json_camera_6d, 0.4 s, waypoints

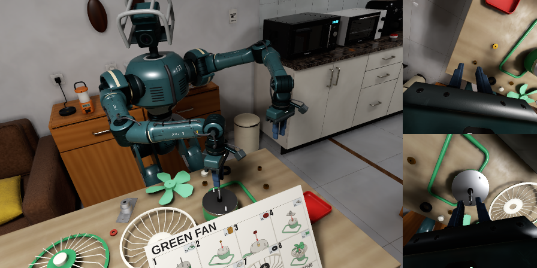R 58 155 879, 9 85 52, -37 51 -78, 27. L 307 0 1034, 9 85 52, -81 37 -46, 29. Base. Camera 759, -9 -85 -52
{"right": {"position": [0.058, 0.155, 0.879], "rotation": [0.926, 0.122, -0.357, -0.367, 0.512, -0.777], "gripper": 0.027}, "left": {"position": [0.307, 0.000, 1.034], "rotation": [0.580, 0.382, -0.719, -0.810, 0.365, -0.459], "gripper": 0.029}, "base": [0.000, 0.000, 0.000]}

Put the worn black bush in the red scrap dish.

{"right": {"position": [0.061, 0.197, 0.903], "rotation": [0.926, 0.117, -0.359, -0.366, 0.511, -0.778], "gripper": 0.027}, "left": {"position": [0.307, 0.000, 1.034], "rotation": [0.580, 0.382, -0.719, -0.810, 0.365, -0.459], "gripper": 0.029}, "base": [0.000, 0.000, 0.000]}
